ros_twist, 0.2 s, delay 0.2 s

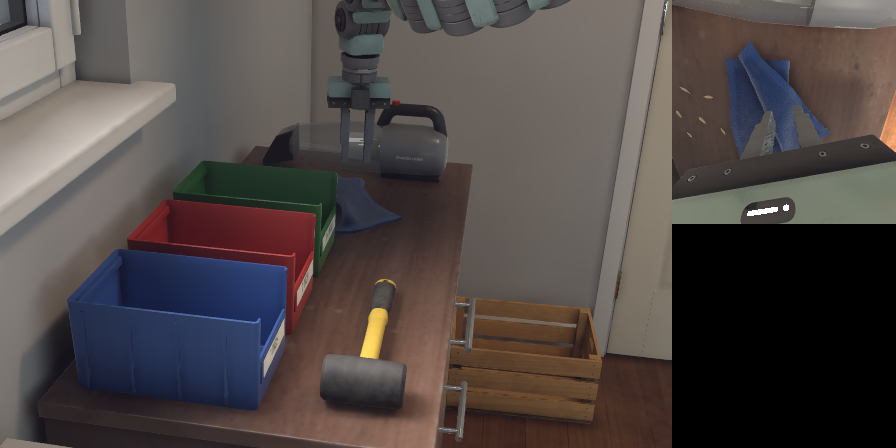R 471 -152 932, 1 0 -100, -97 -24 -1, 28. Camera 235 1401 1479, 16 -90 -40, -98 -18 3

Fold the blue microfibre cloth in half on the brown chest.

twist: {linear: {x: -0.096, y: 0.097, z: -0.016}, angular: {x: 0.01, y: 0.00, z: 0.30}}
gripper: {position: 0.028}
